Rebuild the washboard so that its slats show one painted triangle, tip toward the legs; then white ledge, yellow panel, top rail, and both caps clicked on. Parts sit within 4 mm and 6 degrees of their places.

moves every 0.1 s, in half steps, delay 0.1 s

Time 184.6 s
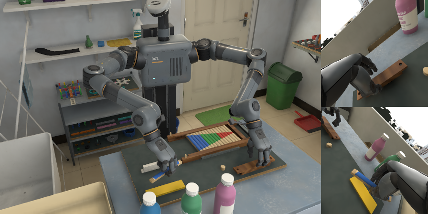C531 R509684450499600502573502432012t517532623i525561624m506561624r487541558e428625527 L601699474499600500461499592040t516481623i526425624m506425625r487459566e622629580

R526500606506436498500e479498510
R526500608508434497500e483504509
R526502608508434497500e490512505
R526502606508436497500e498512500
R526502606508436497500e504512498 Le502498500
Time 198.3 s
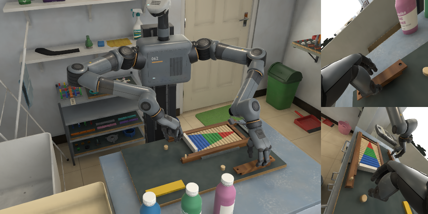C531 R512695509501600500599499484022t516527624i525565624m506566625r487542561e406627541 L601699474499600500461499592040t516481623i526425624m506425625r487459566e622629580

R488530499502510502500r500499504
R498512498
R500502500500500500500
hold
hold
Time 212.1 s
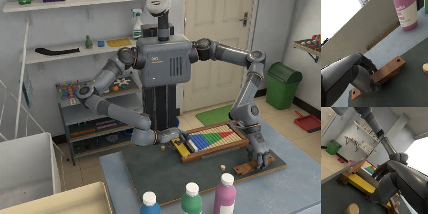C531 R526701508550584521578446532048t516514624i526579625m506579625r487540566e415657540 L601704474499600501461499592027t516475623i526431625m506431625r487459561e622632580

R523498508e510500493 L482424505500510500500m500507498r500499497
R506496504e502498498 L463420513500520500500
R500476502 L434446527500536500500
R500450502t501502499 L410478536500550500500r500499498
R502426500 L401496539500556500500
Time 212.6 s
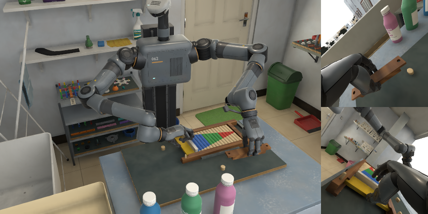C531 R529699509550584521578446532049t516513624i526579625m506579625r487540566e417656538 L593688477499600500476500597027t516475623i526431625m506431625r487458558e624624583

R498414500t500501500e486456495 L399500539500558500500e498488504
R487420511497500508500 L399500539500558502500
R472436524493500519500 L399498539500558502500
R462462535490500527500 L399498541500558500500
R459484539488500531500 L399498541500558500500
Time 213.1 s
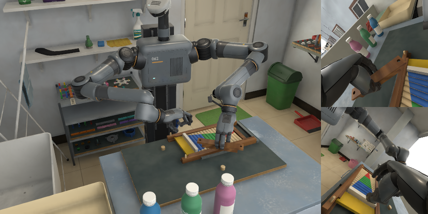C531 R525678513541590517583455534048t517515624i526579625m506579625r487540566e411643538 L563687489499600500535500594027t516475623i526431625m506431625r486458556e624622584

R459496541488500531500 L401500539502556502500
R457498541486500533500 L401500539502556502500
R457498541486500533500 L401500539500558500500e473494464
R459496539488500531500 L401502539500556500500
R466498532492500525500e491464513 L406514537502552500500
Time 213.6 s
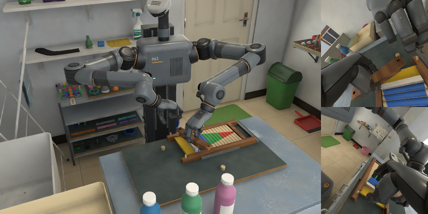C531 R512678524512599505592487537047t517515624i526579625m506579625r487540566e404628543 L535687500499600500579500562027t516475623i526431625m506431625r486458556e619621576

R477498522493500517500 L418528532502546500500
R489500511497500508500 L449540520500530500500
L480546507500512502500
L496530502500504502500
L502510502
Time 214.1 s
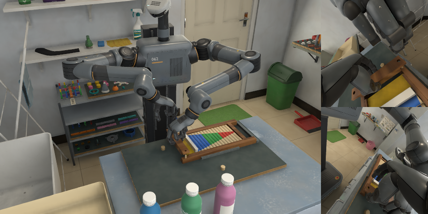C531 R507678528501600500593499537047t517515624i526579625m506579625r487540566e402623545 L520696505499600501593500536027t516475623i526431625m506431625r486458556e611627567

hold
L500498500
hold
hold
hold
L500474500
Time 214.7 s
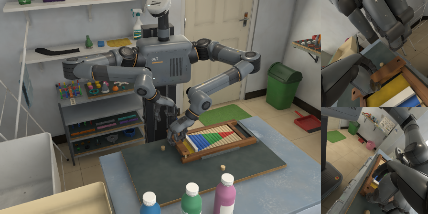C531 R508678528501600500593499538047t517515624i526579625m506579625r487540566e402623545 L520697505499600501593500536027t516475623i526431625m506431625r486458556e611628567

L500446500e502468504
L500424502
L498412502
L500406500
L500406500
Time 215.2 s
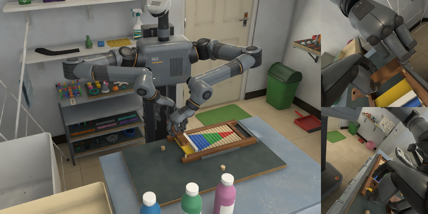C531 R508678528501600500593499538047t517515624i526579625m506579625r487540566e402623545 L520681505499600500593501536027t516475623i526431625m506431625r486458556e612620568

L500406506e501458510
Rm500500499 L501414516e505458516
L502442532t501486497m500509497
L505472540500500500500
L504490526
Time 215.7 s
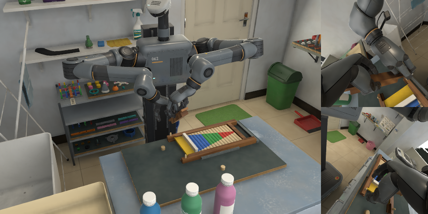C531 R507678528501600500593499538047t517515624i526579625m506579624r487540566e402622545 L520660508499600500593501536024t517473623i525435624m506430625r486458556e614611572

Lt501490497i500501499m500511496
R500498496500500500500m500499500 L500502502
hold
Rm500499501 L500502498
L507500483
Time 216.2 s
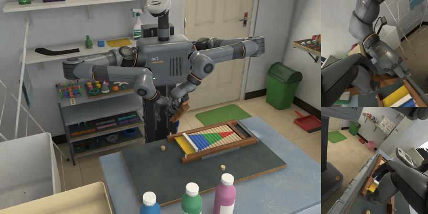C531 R507678528501600501592499538048t517515624i526579625m506580624r487540566e402623545 L521658512499600500593501536022t516472623i525438623m506430625r486458556e615610574

L514500465500498502500t501492498m500505499
L517504451502496504500i500501501
Rm500500499 L516510445503494508500t499505503i500499502m500499503r500502511
L509520451503490514500t499506503i500500501m500501502
L501528464505488518500t499503503i500502501m500502502e500522494
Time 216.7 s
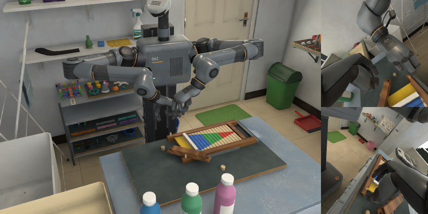C531 R507678528501600500593499538047t517515624i526579625m506579625r487540566e402622545 L524658502496600501592503539007t517462621i525438624m506440623r487459559e613613571

L501518482503492512500t500498501i500504500m500504500r500500502
Lt500496500i500504500m500505500
Lt500494500i500505500m500506500
Lt500495500i500504500m500505500
Lt500495500i500505500
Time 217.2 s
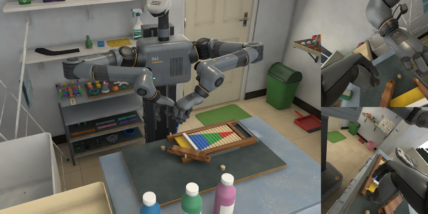C531 R508678528501600500593499538047t517515624i526579625m506579624r487540566e402622545 L524662498487599503589510544004t517463624i525441624m506444625r487460567e613616570

Li500505500m500502500
Lt501496499i500502499m500503499
R500502498500500498500 Lt501496498r500500499
R503514492503500490500 Lt500504500i501492501m500494500
R505526484509500481500 Lt500517501i502482502m500484501r500500501
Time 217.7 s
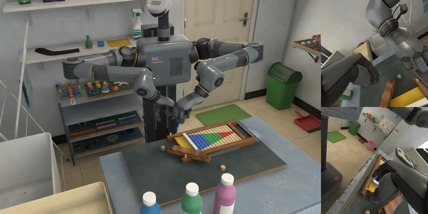C531 R508678528502600500593498538047t517515624i526579625m506579624r487540566e402623545 L524662498487599503589510544000t517458624i524446624m506449625r487460566e613616570

R508538475512500473500 Lt500523500i502481500m500480500r500500501
R510546469512500467500 Lt500520500i501485499m500485500
R510550469512500467500 Lm500488499
R510550471514500467500 Lm500493500
R512550471514500467500
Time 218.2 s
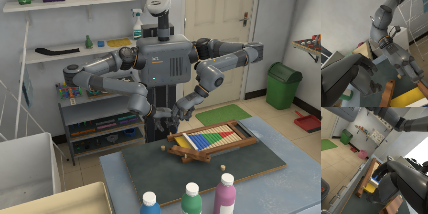C531 R511688521527596511589471536047t517515624i526579625m506579624r487540566e401633546 L524662498487599503589510544040t517482624i526424625m506427625r487460567e613616570

R510550473512500469500 L500500500
R507548479508500477500
R511540489505500486500e516540497
R530522506e519522489
R547506517500500498500e521512484
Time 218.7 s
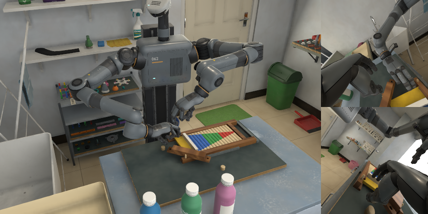C531 R515700515549585520578447532047t517515624i526579625m506579624r487540566e405650545 L524662497487599503589510544044t517483624i526423625m506423625r487460567e613616570

R552498522e521508484
R545498519e519506487
R525500508e511502491
R498498500 L498504500500498498500
R469486490 L498514498500490494500
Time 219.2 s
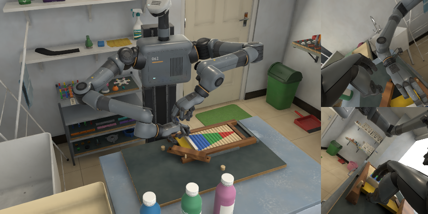C531 R526701519550584521578446532048t517514624i526579625m506579624r487540566e410652542 L524662498487599503589510544044t517483624i526423625m506423625r487460567e613616570

R445474486 L498526496497478488500
R423466489502502500500 L496540494495468480500
R411462490502504504500e449450538 L496548494492464478500
R417462486505512512500 L494552494490462479500
R434468479505522518500 L493554492488460477500
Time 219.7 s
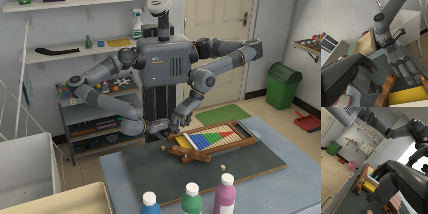C531 R510694516549585520579447530048t517515624i526579625m506579624r487540566e401645548 L524671496501600499578500563044t517484624i526423625m506423625r487460567e611612569

R456478477508526522500 L495554492484460477500
R468482476508528524500 L495554492482460479500
R472484476506530524500 L497556490483462481500e459526465
R472484476504530524500 L495554492483466483500
R472484476502530522500 L496548496485476487500
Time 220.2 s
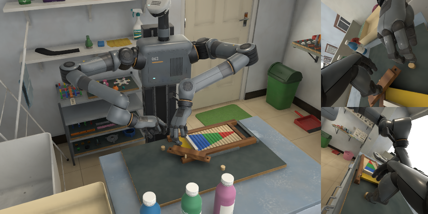C531 R497688510536592514593463506048t517515624i526579625m506579624r487540566e394630555 L524686493523597491549497587044t517484624i526423625m506423625r487460567e603616561

R474484476499530520500 L498540498491486491500
R474484478499532520500 L500522498496492496500
R474484478500532522500
R474484478497532520500
R474486478497532520500
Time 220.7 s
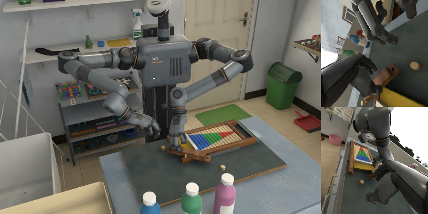C531 R489684503519598507596483478048t517515624i526579625m506579624r487540566e392620560 L523694492531594488537500593044t517484624i526423625m506423625r487460567e598622557

R472486478497532520500
R475486480495530518500
R481490483495524514500
R487494489497518508500
R494496494
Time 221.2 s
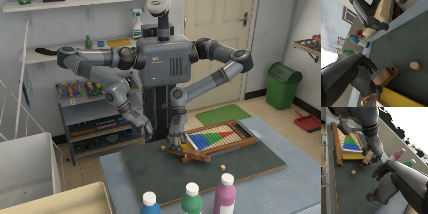C531 R481681497503600501588498452048t517515624i526579625m506579624r487540566e391616563 L523694492531594487537500593044t517484624i526423625m506423625r487460567e598622557

R498498498498502502500
hold
hold
L502514500500502500500
L502530502
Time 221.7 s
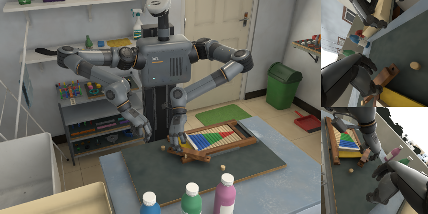C531 R480681496501600500586499448048t517515624i526579625m506579624r487540566e391615564 L523694492531594487537500593044t517484624i526423625m506423625r487460567e598622557

L500536502
L500530500
L500518500
hold
hold
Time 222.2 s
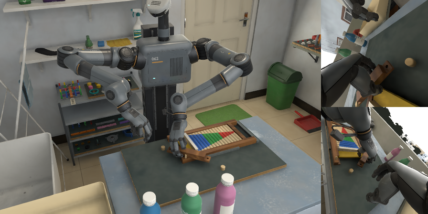C531 R480681496501600500586499449048t517515624i526579625m506579624r487540566e391615564 L524701492531594487538500593044t517484624i526423625m506423625r487460567e598626557

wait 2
Lt500492500i500505500m500505500
hold
Li500505500m500505500
Lt500495500i500505500m500505500
Lt500495500i500505500m500505500
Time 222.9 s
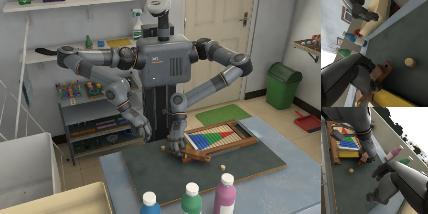C531 R480681496501600500586499449048t517515624i526579625m506579624r487540566e391615564 L524701492531594487538500593031t517476624i526428625m506429625r487460567e598626557

Lt500499500i500501500m500501500
Lt501493498i500503499m500503499r500500499
Lt501486496i500505498m500505497r500500497
Lt502482495i499508498m500508497
Lr500500497
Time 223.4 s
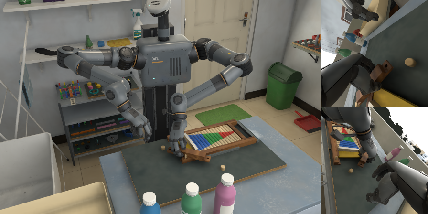C531 R480681496501600500586499449048t517515624i526579625m506579624r487540566e391615564 L524701492531594487538500593027t517474623i526430624m506430624r487460565e598626557

Li499509498r500500497
Lm500509497r500500497
Lr500500497
hold
Lr500499497
hold
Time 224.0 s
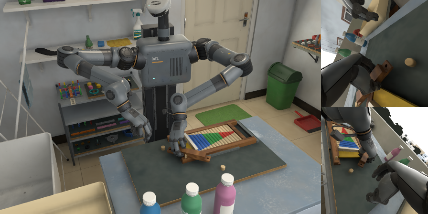C531 R480681496501600500586499449048t517515624i526579625m506579624r487540566e391615564 L524701492531594487538500593027t517474623i526430624m506430624r487460560e598626557

L500488500e500484500
L500470500r500499498
L500454500
L500444500
L502444498496500506500
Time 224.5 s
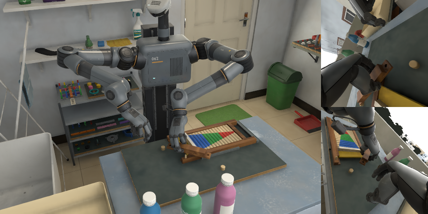C531 R480681496501600500586499449048t517515624i526579625m506579624r487540566e391615563 L524694492531594487538500593027t517474623i526430624m506431624r487458556e598622557

L506450498495498518500
R504500498502502496500 L512462497494496525500
R512498495503504488500 L516474495494496527500
R517496491506506477500 L514480495494496528500e538510529
R521496486510506469500 L512482495494494528500e536508530
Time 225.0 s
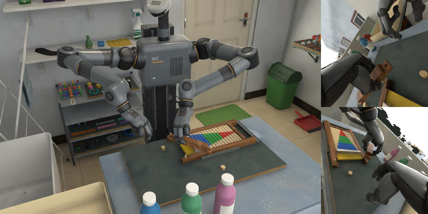C531 R482680495507600502584495447048t517515624i526579625m506579624r487540566e391616563 L526683491512598483534512593027t517474623i526430624m506431624r487458556e606620563

R523496482510508467500 L512482495494496528500
R525496482510510467500 L514484495494496528500
R525496484512508467500 L514482493494496528500
R527496484512508465500 L514482495496496528500
R525496484514508465500e503518488 L512482495496496528500
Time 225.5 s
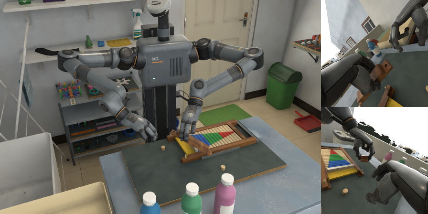C531 R490679491538592510575476439048t517515624i526579625m506579624r487540566e391619561 L528678489486596477525526594027t517474623i526430624m506431624r487458556e616625571

R525498484514508467500 L512484495496496528500
R525498484514508467500 L512484495496496528500
R527498486514508467500 L512484493496496528500
R527498486514506469500 L512484493496496528500
R529500484516506469500e507576491 L514484495498496528500
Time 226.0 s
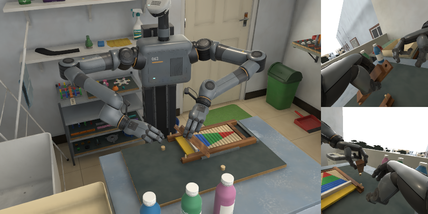C531 R498677487566573518560463429048t517515624i526579625m506579624r487540566e393628557 L530673487462588473513534593027t517474623i526430624m506431624r487458556e622632579

R529500486516506467500e510590497 L512484495498496528500
R527500486516506467500e514596503 L510484493496496530500
R529500486518506467500e522598504 L512484493496496530500
R529500486518506467500e530598506 L512484495498498528500
R531500486516504467500e539596509 L512484495498498528500
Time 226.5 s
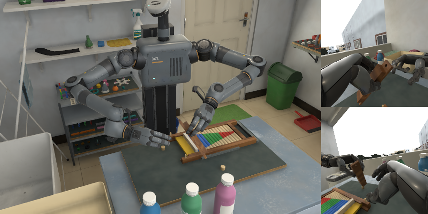C531 R507676483586546524544459420048t517515624i526579625m506579624r487540566e396651556 L533668486440574469499538593027t517474623i526430624m506431624r487458556e625641586

R531500486516504469500e545586507 L510486495498498530500
R531500486518504469500e549578507 L510486493500498530500
R531500486518504467500e555576508 L510486493500498528500
R531500486518502467500e557568508 L512484493498498528500
R531500488518502469500e561558506 L510486495498498530500
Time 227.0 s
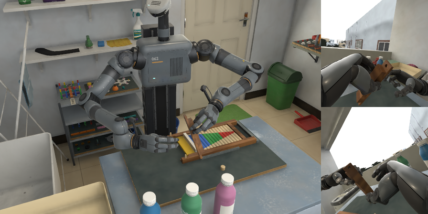C531 R514674479595517526530461413048t517515624i526579625m506579624r487540566e409674558 L535664484425557468488537592027t517474623i526430624m506431624r487458556e625652591

R529498490516500473500e561552510 L510488495500498526500
R524498492512500477500e553542510 L508490497499498518500
R514500495507500485500 L504494498499500510500
R506500498 L500498500500500506500
L498498500500500502500
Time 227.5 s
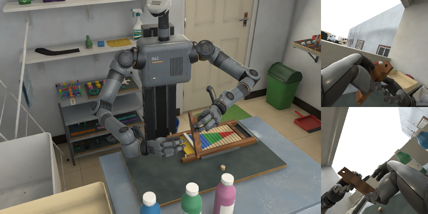C531 R521673476596491526522466408048t517515624i526579625m506579624r487540566e423687560 L537661483415540466480534592027t517474623i526430624m506431624r487458556e622662595

Lt500484496m500508498r500499500
hold
hold
R522494504502504498500
R547488509504506498500
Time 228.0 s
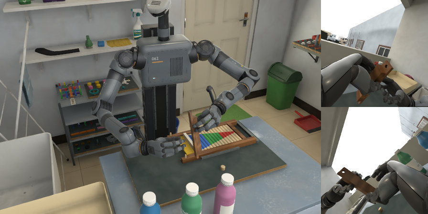C531 R521673476596491525521467408048t517515624i526579625m506579624r487540566e423687560 L537660483415540466480534592027t515474623i526431624m506430625r486457556e622663595

R555486510502504498500
R551488510 Lt503484496
R543492509500502500500
R535496508
R520498505
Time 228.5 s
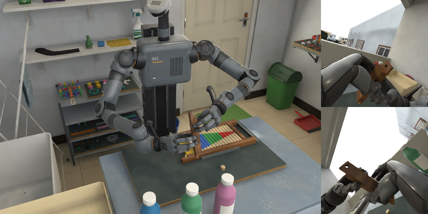C531 R535671478597489523518468407048t517515624i526579625m506579624r487540566e428688558 L537660483415540466480534592027t516474624i526430624m506431625r486457556e622663595

hold
hold
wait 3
R498498502
hold
hold
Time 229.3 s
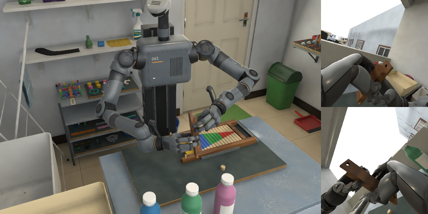C531 R536670479597489523518468407048t517515624i526579625m506579624r487540566e429688558 L537660483415540466480534592027t516474624i526430624m506431625r486457556e622663595

R500500500
hold
Rt500503500i500497500m500498500
Rt500505500i500495500m500495500
Rt500505500
Rt500504500i500495500m500496500
Rt500504500i500495500m500496500
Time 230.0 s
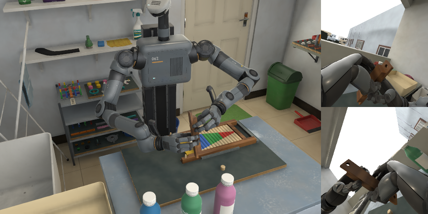C531 R536670479597489523518468407038t517519624i526574625m506574624r487540566e429688558 L537660483415540466480534592027t516474624i526430624m506431625r486457556e622663595

Rt500504500i500496500m500496500
Rt500504500i500495500m500496500
Rt500504500i500495500m500496500
Rt500499500i500501500m500496500
Rt500503499i500499499m500499499
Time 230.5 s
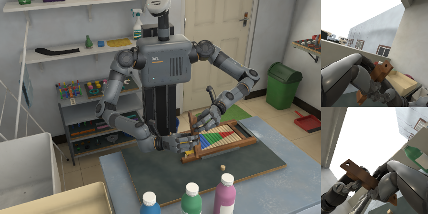C531 R536670479597489522518468407029t517523624i526569625m506569625r487540566e429688558 L537661483415540466480534592027t517474624i526430624m506431625r486457556e622663595

Rt501509498i500496499m500498499r500500498
Rt501515496i499493498m500495498r500500497
Ri499493499r500500497
Rm500494498r500500497
Rt501513497i499492498r500500497
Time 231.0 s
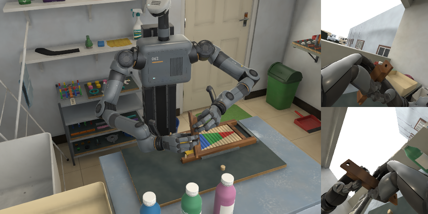C531 R536670479597489523518468407027t517525623i526569625m506569624r487540563e429688558 L537660483415540466480534592027t517474624i526430624m506431625r486457556e622663595

Rr500500497
Rr500500497
hold
Rr500501498
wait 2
Rr500501499 Lt501492498i500504499m500504498
